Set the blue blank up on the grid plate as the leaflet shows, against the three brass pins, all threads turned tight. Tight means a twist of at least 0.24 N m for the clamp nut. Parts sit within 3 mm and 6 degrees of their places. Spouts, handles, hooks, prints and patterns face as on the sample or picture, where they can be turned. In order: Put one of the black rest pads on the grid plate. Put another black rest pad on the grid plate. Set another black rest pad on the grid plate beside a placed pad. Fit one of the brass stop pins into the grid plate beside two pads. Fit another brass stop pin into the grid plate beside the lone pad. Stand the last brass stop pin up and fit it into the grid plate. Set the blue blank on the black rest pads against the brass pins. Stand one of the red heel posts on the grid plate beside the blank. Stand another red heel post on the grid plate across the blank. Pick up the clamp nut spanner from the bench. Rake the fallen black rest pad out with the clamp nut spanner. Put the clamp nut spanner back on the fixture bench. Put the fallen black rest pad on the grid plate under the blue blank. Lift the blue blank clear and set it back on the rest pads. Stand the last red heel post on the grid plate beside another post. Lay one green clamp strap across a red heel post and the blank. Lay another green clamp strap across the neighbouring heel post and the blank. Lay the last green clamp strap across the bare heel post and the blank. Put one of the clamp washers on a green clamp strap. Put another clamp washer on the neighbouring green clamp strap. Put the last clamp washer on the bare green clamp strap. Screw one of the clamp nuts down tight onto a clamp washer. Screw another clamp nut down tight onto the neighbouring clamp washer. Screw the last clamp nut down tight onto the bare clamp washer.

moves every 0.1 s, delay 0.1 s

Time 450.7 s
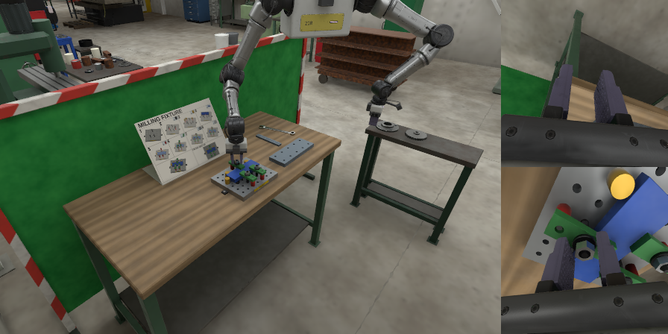C534 R483691545500600499597500525028e474613620 L659674606500600500455500411028e717573623

R500500500500441500500
R500500500500441500500
R500499499500441500500
R500499500500440500500
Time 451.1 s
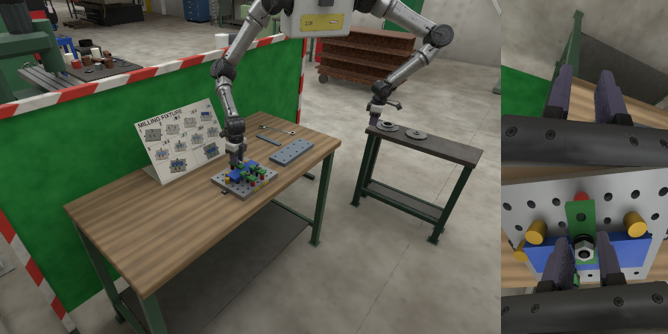C534 R483691545500600499541500591028e465606615 L659674606500600500455500411028e717573623

R500500500500440500500
R500500500500441500500
R500500499500441501500
R500500500500441501500
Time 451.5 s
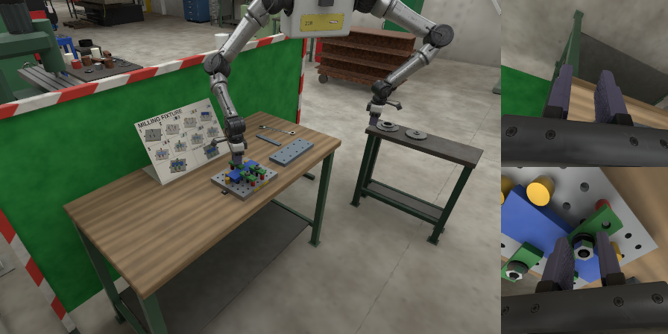C534 R483691545500600500455500589028e460600609 L659674606500600500455500411028e717573623

R500500500500443500500
R500500500500452500500
R500500500500464500472
R500500500501480500500
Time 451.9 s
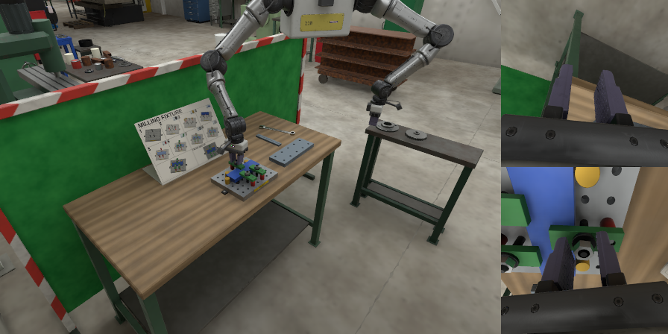C534 R483691545500600500408500538028e457596605 L659674606500600500455500411028e717573623

R500499500500493500500
hold
hold
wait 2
R499500500500514500500e503505505
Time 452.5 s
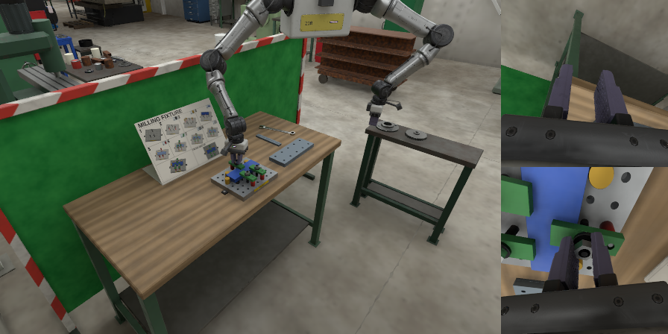C534 R483691545500600500405500532018e457595605 L659674606500600500455500411028e717573623

R499500500500529500500
R499500500500543500500
R499500500500554499500
R500500500500559499500
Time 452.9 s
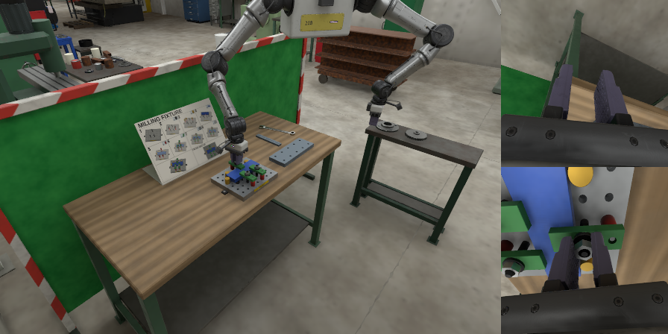C534 R483691545500600500432500573018e459599609 L659674606500600500455500411028e717573623

R499500500500560500500
R499500500500560500500
R499500500500559499500e513515514
R499500500500559499500
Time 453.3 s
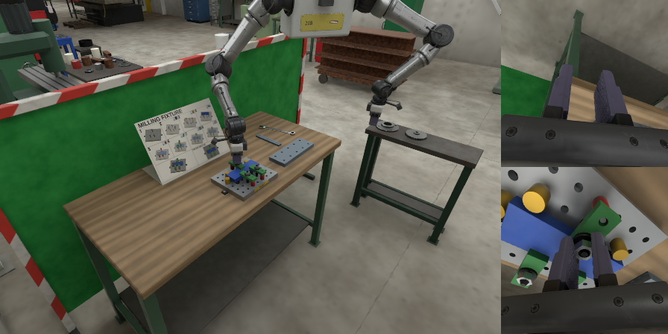C534 R483691545500600500514500599018e464605614 L659674606500600500455500411028e717573623

R499500500500560500500
R500500500500560500500
R500500500500560500500
R500500500500559499500
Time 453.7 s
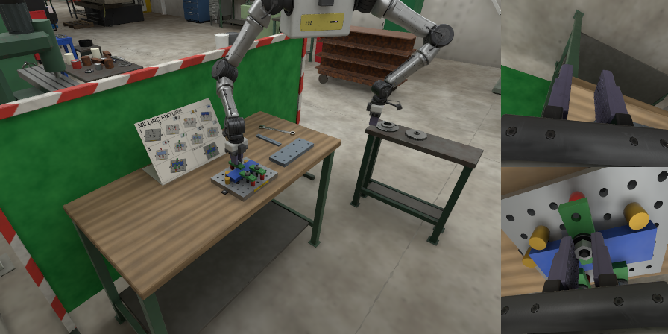C534 R483691545500600499586500551018e471612619 L659674606500600500455500411028e717573623

R499500500500559499500
R499500500500560500500
R500500500500560500500
R500500500500559499500
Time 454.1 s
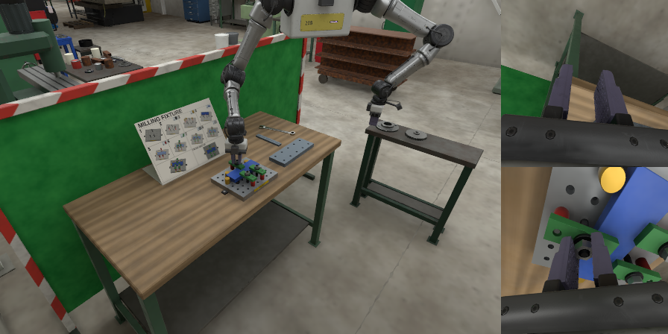C534 R483691545500600499593500464018e482618622 L659674606500600500455500411028e717573623

R500500500500559499500
R499500500500559500500
R499500500499559500500
R499500500499560500500
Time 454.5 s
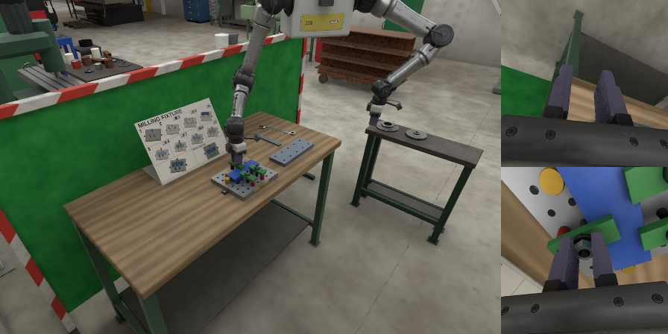C534 R483691545500600500531500405018e496624623 L659674606500600500455500411028e717573623

R499500500500560500500
R499500500500559500500
R499500500499559500500
R499500500499559500500
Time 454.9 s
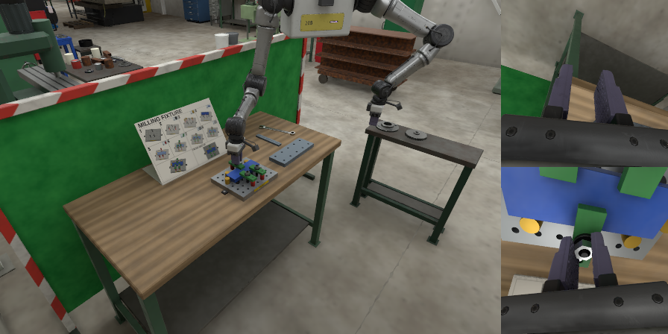C534 R483691545499600500446499416018e512627619 L659674606500600500455500411028e717573623

R499500500500559500500
R499500500500559500500
R499500500499558500500
R499500500499548500500e521497486
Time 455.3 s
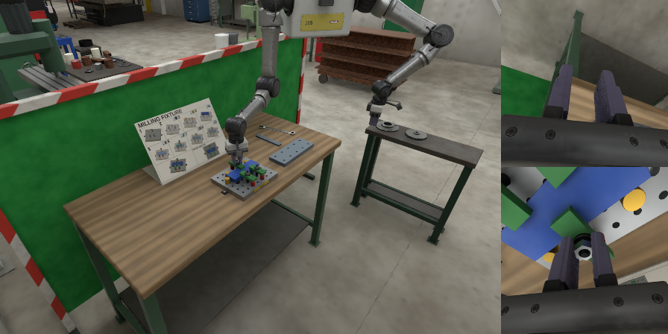C534 R483691545499600500401499490018e526626612 L659674606500600500455500411028e717573623

R499500500500535500510
R499500500500520500500e512497490
hold
hold
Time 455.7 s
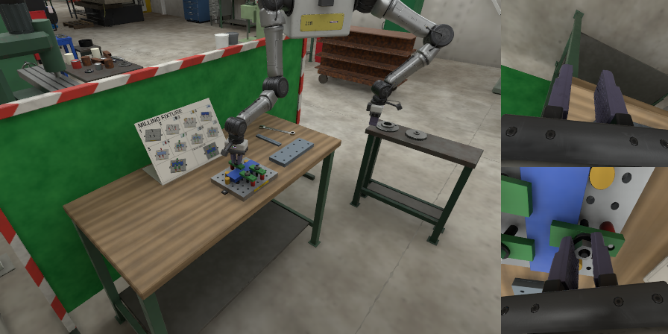C534 R483691545500600500406500534018e531625608 L659674606500600500455500411028e717573623

hold
hold
hold
hold
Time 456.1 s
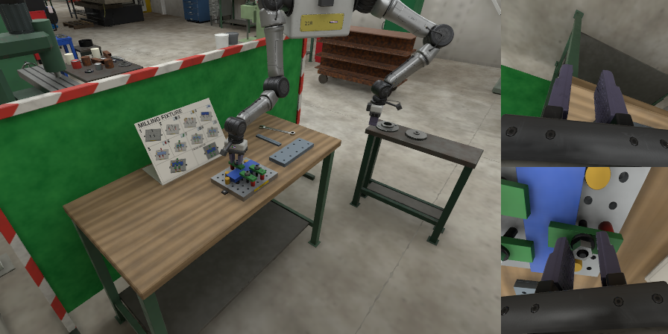C534 R482691545499600500406499533028e531625608 L659674606500600500455500411028e717573623

hold
R501500500500487500500
R500500500500471500500
R499500501500457500500
R499500500500447500500
